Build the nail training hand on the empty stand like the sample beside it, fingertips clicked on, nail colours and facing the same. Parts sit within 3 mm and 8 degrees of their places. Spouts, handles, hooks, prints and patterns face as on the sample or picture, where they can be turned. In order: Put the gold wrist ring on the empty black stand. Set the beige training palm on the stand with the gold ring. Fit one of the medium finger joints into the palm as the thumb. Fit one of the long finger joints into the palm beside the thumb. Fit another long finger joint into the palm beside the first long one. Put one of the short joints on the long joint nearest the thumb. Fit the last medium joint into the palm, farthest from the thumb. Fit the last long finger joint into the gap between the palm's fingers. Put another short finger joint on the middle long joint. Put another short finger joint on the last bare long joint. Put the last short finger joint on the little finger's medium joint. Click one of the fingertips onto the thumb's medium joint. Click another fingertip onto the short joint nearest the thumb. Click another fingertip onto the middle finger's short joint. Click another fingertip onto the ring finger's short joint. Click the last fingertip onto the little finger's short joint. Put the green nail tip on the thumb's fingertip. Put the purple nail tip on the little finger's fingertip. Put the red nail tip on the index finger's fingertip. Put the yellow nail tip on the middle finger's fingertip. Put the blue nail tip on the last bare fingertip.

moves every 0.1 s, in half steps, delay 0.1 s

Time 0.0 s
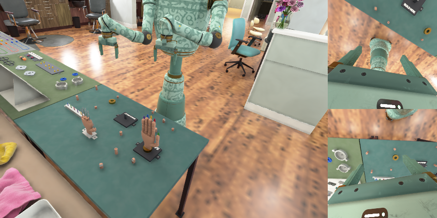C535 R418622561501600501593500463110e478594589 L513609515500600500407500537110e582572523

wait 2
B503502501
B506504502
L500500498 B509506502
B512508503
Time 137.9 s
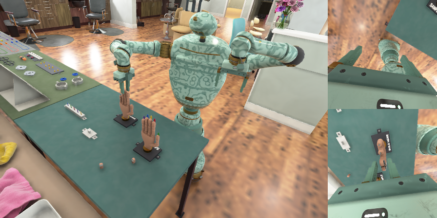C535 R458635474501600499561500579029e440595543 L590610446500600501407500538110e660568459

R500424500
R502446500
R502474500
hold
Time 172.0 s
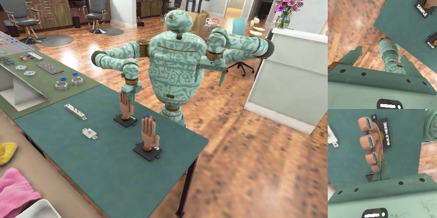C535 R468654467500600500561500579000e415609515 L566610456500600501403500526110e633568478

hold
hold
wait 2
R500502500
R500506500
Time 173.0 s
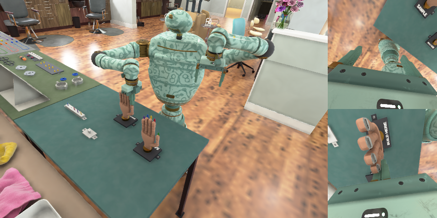C535 R469655467500600500561500579000e415610515 L566610456500600501403500526110e633568478

R498500501
hold
hold
R500500502
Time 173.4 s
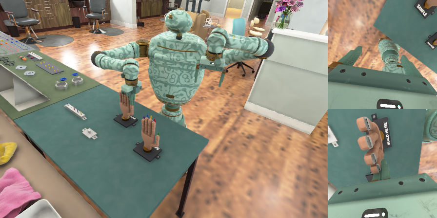C535 R468654467500600499561500579000e415610515 L566610456500600501403500526110e633568478

hold
hold
R500500502502500500512
hold
hold
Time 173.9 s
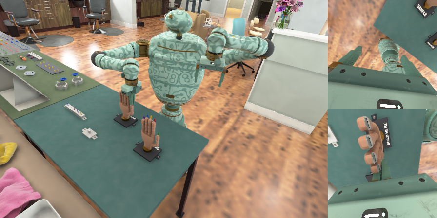C535 R468655467500600500561500579012e415609515 L566610456500600501403500526110e633568478

R498488500
R498470500
R486452480
R471444450500500500505
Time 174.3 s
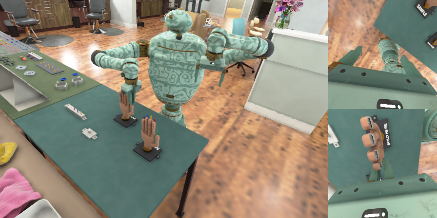C535 R468651467500600500561500579012e415606514 L566610456500600501403500526110e633568478

R443462439
R414498448
R394528480
R388542514
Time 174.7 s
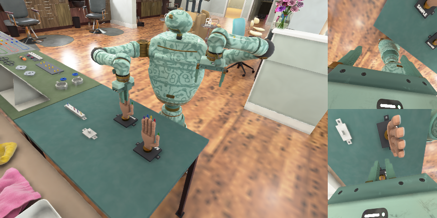C535 R454646456501600501561499579017e414606516 L566610456500600501403500526110e633568478

R389546535e454542571
R391546543
R392548546
R392548546
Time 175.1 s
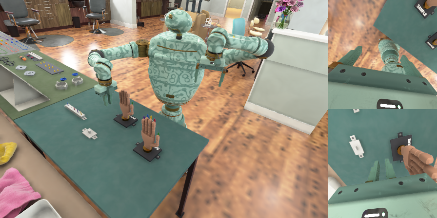C535 R430656463501600501561499579017e405613532 L566610456500600501403500526110e633568478

R392546546
R392546546
R394546546
R395546544
